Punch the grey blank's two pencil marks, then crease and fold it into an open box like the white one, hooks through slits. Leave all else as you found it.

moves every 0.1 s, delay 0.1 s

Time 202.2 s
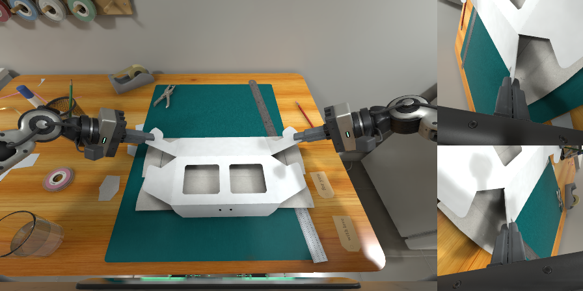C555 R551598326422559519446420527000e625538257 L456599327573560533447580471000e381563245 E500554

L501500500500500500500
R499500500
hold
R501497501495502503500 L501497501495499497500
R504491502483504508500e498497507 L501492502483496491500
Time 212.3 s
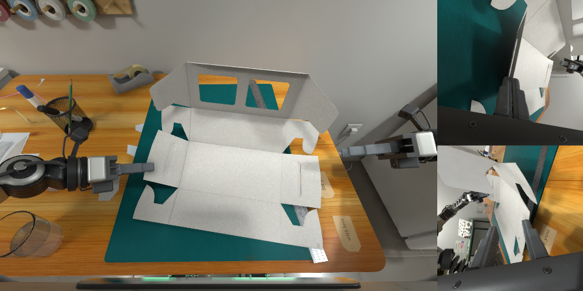C555 R573591304407534513536585537036e630528236 L460599305580548535558424472000e372541238 E500554

R484511459485518490500
R489507476491511494500
hold
R500500499
hold
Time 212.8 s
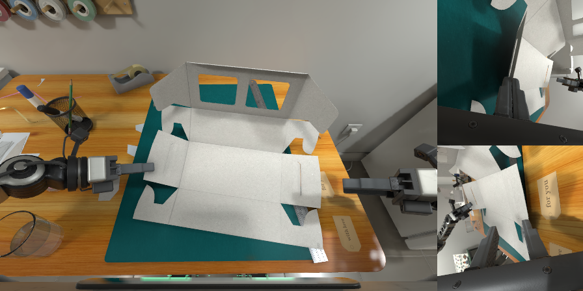C555 R568595290416548526552585511036e629522223 L460599305580548535558424472000e372541238 E500554

R499503500
R495515503
R490526504
R488525504
R488519503501499500500
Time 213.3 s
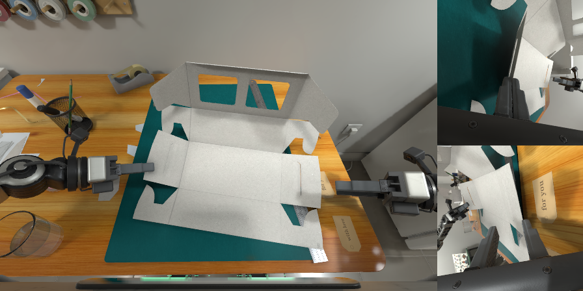C555 R565602291416548525552585512036e630526230 L460599305580548535558424472000e372541238 E500554

R487510502
R487503502
R487500502
R488499502500501499497
R491495500499501497500
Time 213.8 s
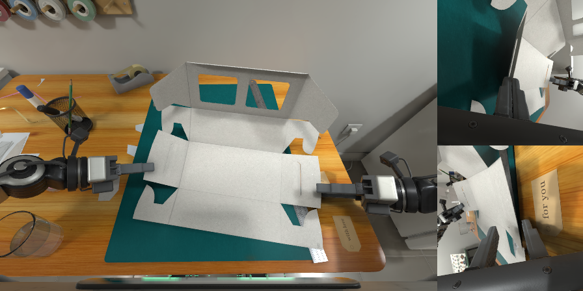C555 R558606293416548525552585513036e630528235 L460599305580548535558424472000e372541238 E500554

R494490498499501495490
R496490498499502493500
R497491499499502493489
R497492499499501494500
R496493499499501494488
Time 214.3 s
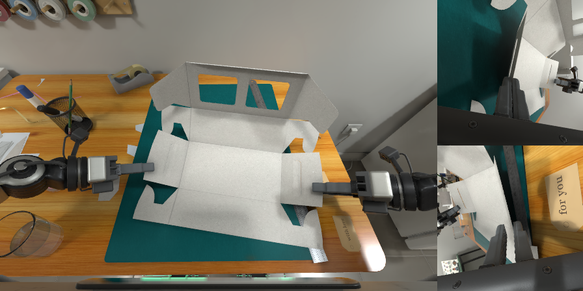C555 R556601292422557526561579510012e630525230 L460599305580548535558424472000e372541238 E500554

R496493499499502493500
R497495500499502494500
R498497500499501497500
hold
hold
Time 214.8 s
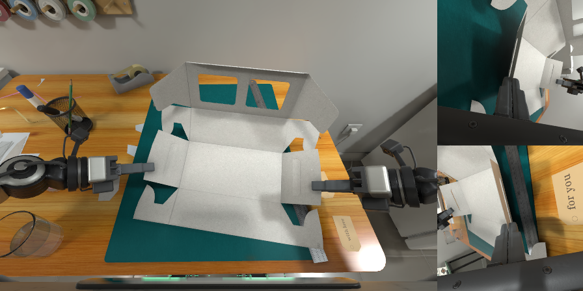C555 R554599292428564527568573507000e630523229 L460599305580548535558424472000e372541238 E500554

R500500502 L500500501500500501500
R498499512497499498500 L499500506498498502500
R497499523495497497500 L499499509495496503500
R496500527494496497500 L499500511494495504500
R496500528494496498500 L498500512494495504500
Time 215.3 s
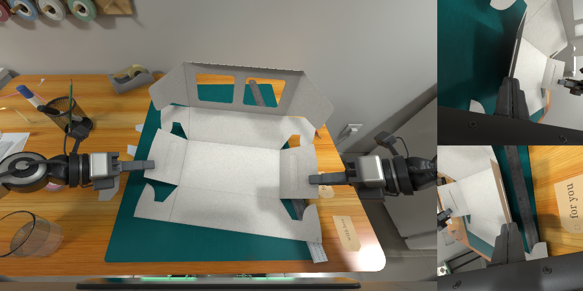C555 R553598298429568521570571506000e630528237 L460599308577552536562425478000e372541241 E500554

R496501528493496499500 L498500512493496504500
R496501528494496499500e494511533 L498500512493496504500e502503510
R496501527494496499500 L499500512494496504500e502502511
R496501528494496499500 L498500513494496504500e503506510
R495502527494496499500 L498500513493496504500
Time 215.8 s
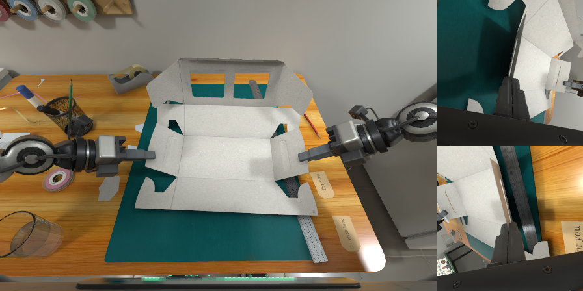C555 R551599313430571506571570502000e626535256 L458600315569562537569428493000e373543246 E500554

R496502525495497499500 L499499512494496503524
R497501516 L502497507497497502500
R499500506500500500500 L507494503499500502500
L519489500497502509500
L530484501496503518500
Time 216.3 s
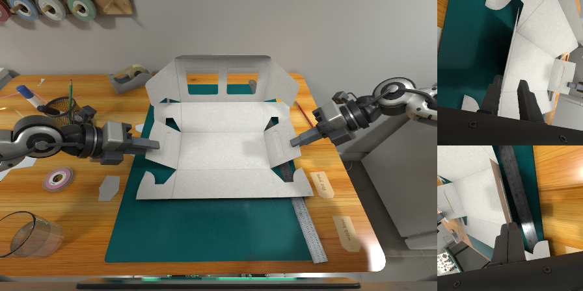C555 R549600322431572499572569501000e623538264 L460598319563570535574433501024e376548252 E500554

L534487504496503522500
L534494504496502523500
L534502504495502523500
L533508503495502523500
L531516502495501523500e557504549
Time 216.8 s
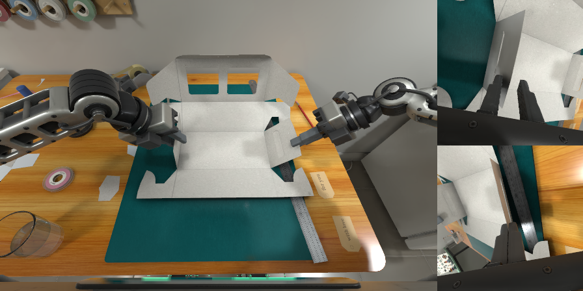C555 R549600322431572499572569501000e623538264 L479594321531592525595468502024e400559283 E500554

L528521501496500523500
L523526500498500522500
R500500500500499500500 L518528499499501520500
L510518499500500513500
L503505500
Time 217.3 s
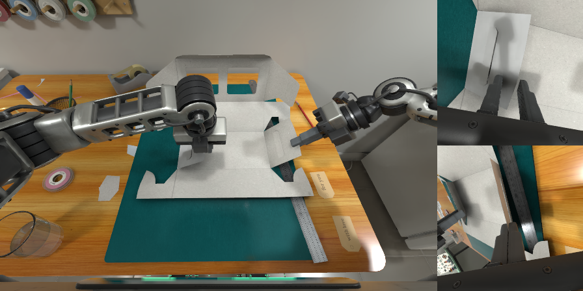C555 R549600322431572499572569501000e623538264 L491607321492598520600508502024e426561297 E500554

L494495500
L487488500500501498500
L482482499500501490500
L478478499500500481500
L472479499500500477500
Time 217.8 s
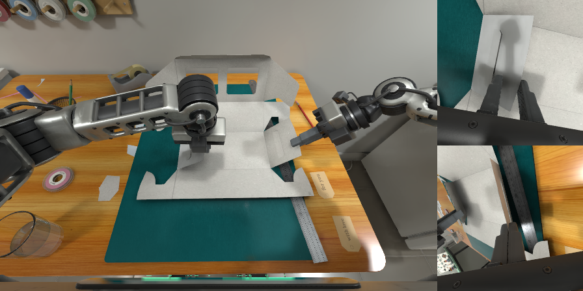C555 R549600322431572499572569501000e623538264 L486601321501598521600499502024e412559292 E500554

L470483499500500477500
L468490499499500477500
L466496499498501477500
L465503499499501477500
L467509499499500477500
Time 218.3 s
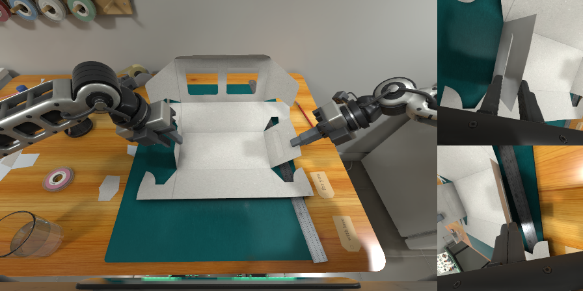C555 R549600322431572499572569501000e623538264 L468595320542589519590457501024e384554266 E500554

L472513500499500477500
L478514501500501479476
L488508501501500487500
L498500501
hold
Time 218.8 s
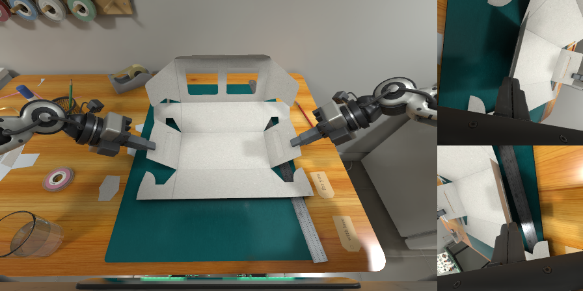C555 R549600322431572499572569501000e623538264 L457600320569570519571429501000e377550253 E500554

hold
hold
R497497499499500499524
R492494499499500497500
R481487500500500490500
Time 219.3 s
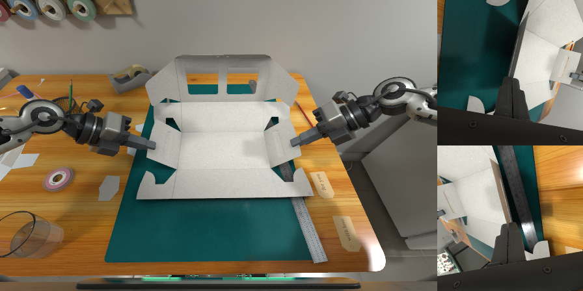C555 R549599322432573499573568501000e623537264 L457600320569570518571430501000e377550253 E500554

R469482500500500483500
R461485499500500480500
R460493499500500479500
R464502500500500479500
R465508500500500479500
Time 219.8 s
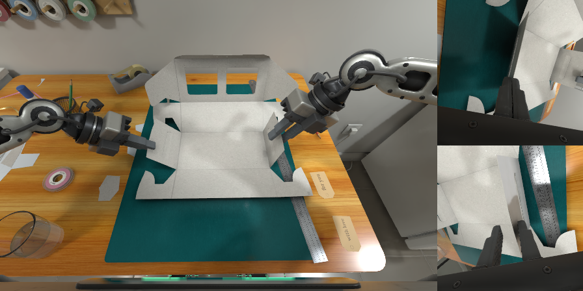C555 R532593322461592499592539501024e610532284 L457600320569570519571430501000e377550253 E500554

R468515500501500478500
R471521500501500478500
R476526500501500478500e441499533
R482528500500500479500
R490517500500500487500
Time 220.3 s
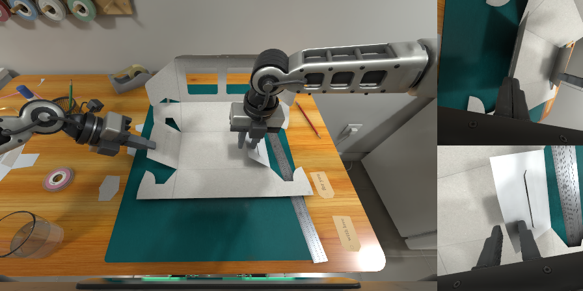C555 R517604322502600500600498501024e580531304 L457600320569570519571430501000e377550253 E500554

R498505499
R508495500
R515488500500500502500
R519481500500500510500
R522477500500500519500
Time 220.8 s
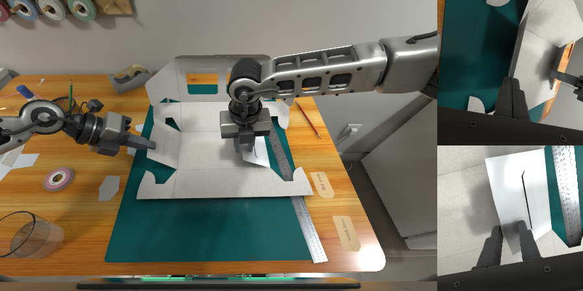C555 R519604322507600500600493501024e586529302 L457600320569570519571430501000e377550253 E500554

R527479500500500523500
R530484500499500523500
R533490500499500523500
R535496501499500523500
R535503500499500523500
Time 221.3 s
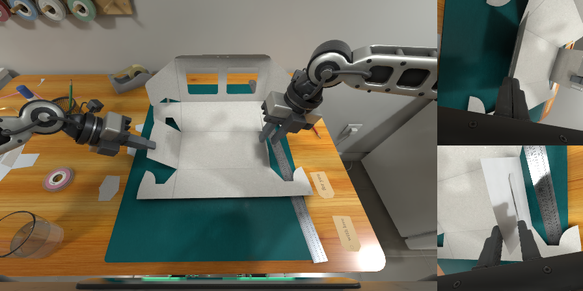C555 R535595322465594499594535501024e615532278 L457600320569570519571430501000e377550253 E500554

R533509500499500523500
R529514501500500523500
R523514501500500521476
R511508501500500513500
R501501500
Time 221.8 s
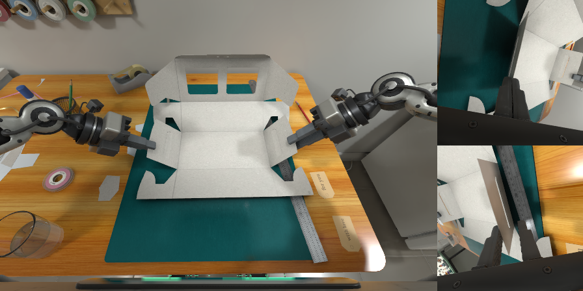C555 R551600322430572498572570500002e623538263 L457600320569570519571430501000e377550253 E500554

R498498500
hold
hold
hold
R500501513500500502500 L499500513500500498500
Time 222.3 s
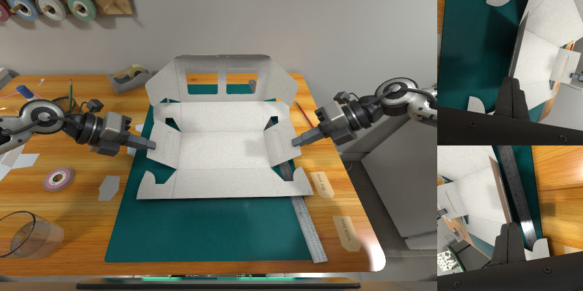C555 R550599322429571498571571501000e623538263 L457600320569570519571430501000e377550253 E500554

R501502524501500503523 L498501524500500496523
R501502519500500503500 L499502518
hold
R500500500 L499500500
R500500500500501499519 L499500500500500500519
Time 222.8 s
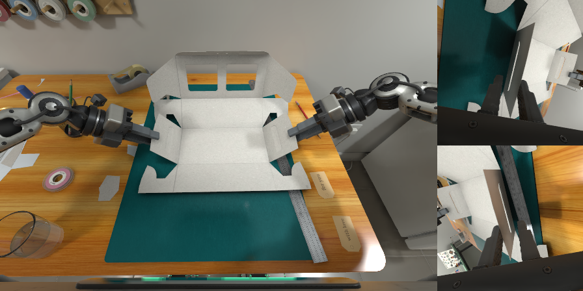C555 R550600329427568498568573501023e620540268 L457600327571567519569427501023e379554256 E500554

R501499500 L498499500
R504496500 L497497499
R510490500 L491490497
R516484496499500502494 L485484492499500499494
R518485474494501509500 L482486472491503494500
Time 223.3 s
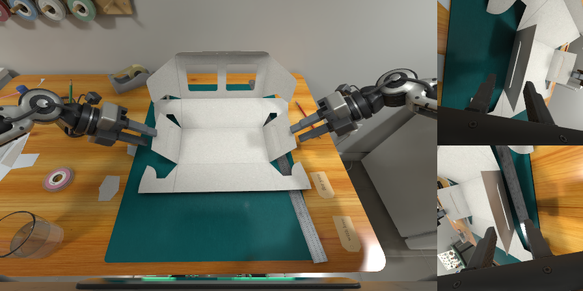C555 R554596328427568498568573500036e622538265 L453596325572567518568427502036e377550254 E500554

R519490451489501515500 L482492451483507489500
R520499441488501515500 L483499443482508484500
R519505444490501512500 L485504446484507483500
R512505465494500506500 L490503467490504489500
R504502488
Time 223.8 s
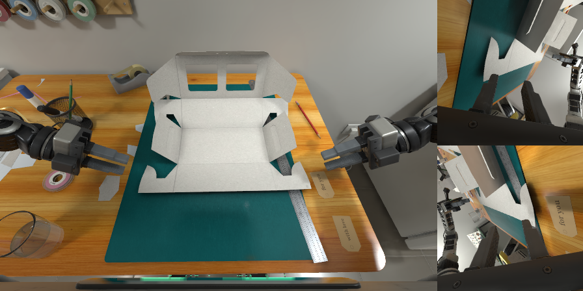C555 R564595303414550490551585485036e629534247 L445595301586550494550415516036e372540243 E500554

L500501499499501499500
hold
hold
L500500500
R500501500
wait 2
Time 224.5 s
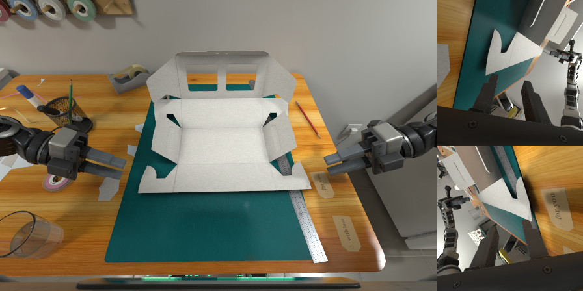C555 R564595303414550489551585485036e629534247 L445595301587549493550415517036e372541242 E500554

hold
R497510494 L503507494501500500500
R493520489501500500500 L506515490
R490525492 L508520492501500500500
R489525497 L509522497
R488517499e497506510 L509519499
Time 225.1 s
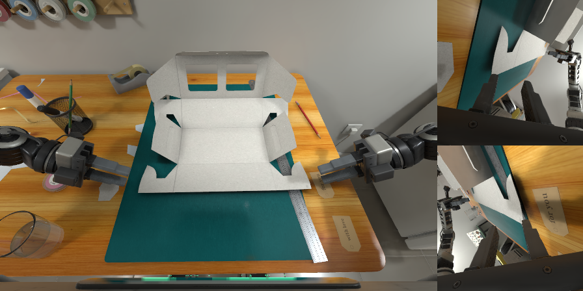C555 R561604300414550490551585486036e628538249 L447602298587549493550415515036e373544242 E500554

R487506499 L509513499
R487500500501500500500 L509506500
R488500500501500500497 L510501501500500500497
R492495501500500498500 L509496501500501502500
R495491502500500496490 L507492501500501504490
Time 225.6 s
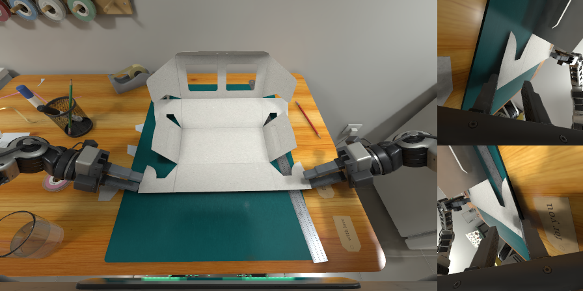C555 R554606299414550490551585486033e627538251 L453606298587550493550415515033e374548244 E500554

R496490502500500496500 L506491502500500505500
R496492501500499496489 L506492502500500505489
R497493501500499495500 L506493501500501504500
R497493501500499495488 L506494501500501504488
R496493502500499496500 L506493501500501505500
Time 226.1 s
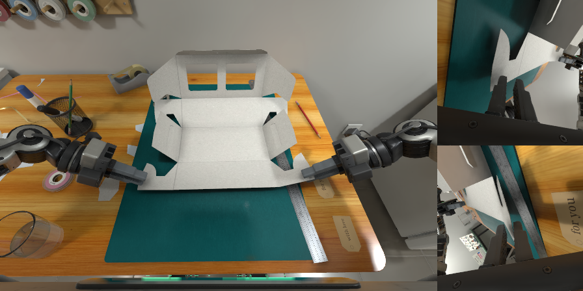C555 R552602300419557489558580487001e628536251 L456602298582557492557419515000e374547246 E500554

R496494501500500496500 L505493501500501504500
R497496501 L502496501500500502500
hold
L500500500
hold
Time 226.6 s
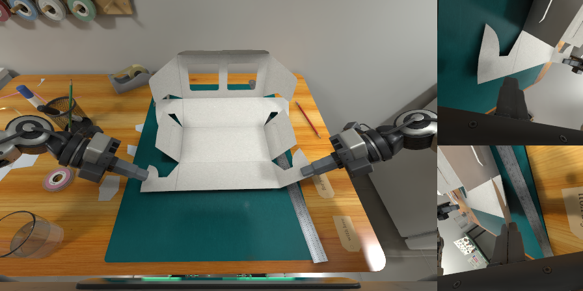C555 R551600300421561489562578487000e628535251 L458600299579561492561422514000e374546247 E500554

hold
R499497502495500498500 L490493501495499498520
R499495504489500497500 L479487501489498495536
R499494506487500498500 L471487502487498491500
R499496506488500499500 L471490503488498490500
R499498503493500500500 L481494502492499493500
